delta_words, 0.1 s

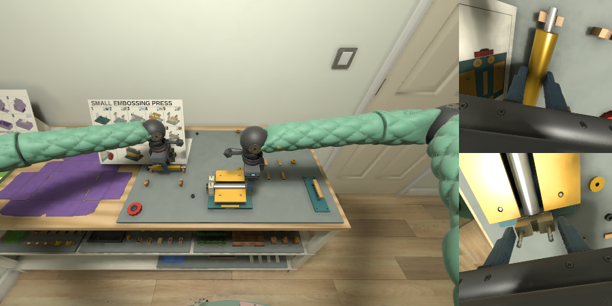R 78 567 416, 1 100 0, 1 0 100, 66. L -287 622 531, 0 100 0, 0 0 -100, 26. Base. Camera 665, 0 71 71, 100 0 0

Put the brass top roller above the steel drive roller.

R right 4 up 47 away 3 L right 16 up 40 near 6 tipaway 0 close 15 B500500500
